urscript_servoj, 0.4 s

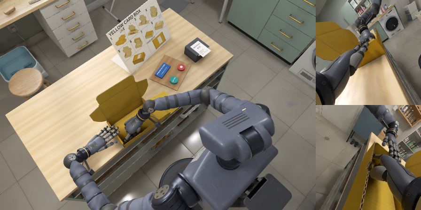R joints 49 13 -72 81 76 -46 -36, 468 131 856, 1 22 -98, 5 97 22, 0, tips 32 78 94, 28 110 121, 5 40 64, -10 37 59, -22 37 54. L joints 26 42 -21 71 108 -83 -89, 508 265 878, 4 -42 -90, -7 90 -43, 31, tips 56 -104 75, 27 -144 96, 4 -155 100, -18 -147 96, -40 -123 85. Torso joints 748. Base. Camera 78 260 2025, 34 -28 -90, -66 -75 -1
servoj([0.8478, 0.2251, -1.2556, 1.4189, 1.3283, -0.8040, -0.6335]) # right
rq_move(255) # right
set_thumb([0.032, 0.078, 0.094]) # right
set_index([0.028, 0.110, 0.121]) # right
set_middle([0.005, 0.040, 0.064]) # right
set_ring([-0.010, 0.037, 0.059]) # right
set_little([-0.022, 0.037, 0.054]) # right
servoj([0.4598, 0.7254, -0.3611, 1.2365, 1.8797, -1.4515, -1.5452]) # left
rq_move(173) # left
set_thumb([0.056, -0.104, 0.075]) # left
set_index([0.027, -0.144, 0.096]) # left
set_middle([0.004, -0.155, 0.100]) # left
set_ring([-0.018, -0.147, 0.096]) # left
set_little([-0.040, -0.123, 0.085]) # left
set_torso([0.748])
set_base([0.000, 0.000, 0.0000])

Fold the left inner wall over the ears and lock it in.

servoj([0.8566, 0.2053, -1.2727, 1.3767, 1.3213, -0.8270, -0.6398]) # right
set_index([0.027, 0.091, 0.126]) # right
set_ring([-0.010, 0.038, 0.059]) # right
set_little([-0.022, 0.036, 0.055]) # right
servoj([0.4699, 0.6983, -0.3809, 1.1739, 1.8507, -1.4504, -1.5830]) # left
rq_move(203) # left
set_index([0.027, -0.143, 0.097]) # left
set_little([-0.039, -0.123, 0.086]) # left
set_torso([0.747])
set_base([0.000, 0.000, 0.0001])
